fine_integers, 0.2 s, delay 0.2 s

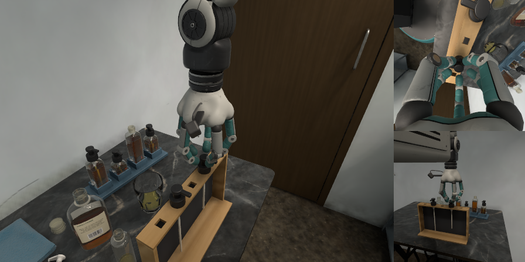R 441 44 230, 0 0 -100, 88 -47 0, 33, tips 0 -24 147, 23 -8 146, 15 20 146, -15 20 146, -24 -8 146. Base. Camera 221 346 518, 53 -67 -53, -78 -62 0
44098,4437,23043,-26931,-16113,-63,3314,0,-2446,14690,2315,-770,14636,1460,1980,14647,-1454,1989,14615,-2356,-770,14643,0,0,0

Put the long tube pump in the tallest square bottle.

44098,4456,22425,-26938,-16112,-78,2227,0,-1846,14590,1825,-601,14645,1088,1487,14660,-1132,1614,14623,-1868,-554,14650,1,-1,0
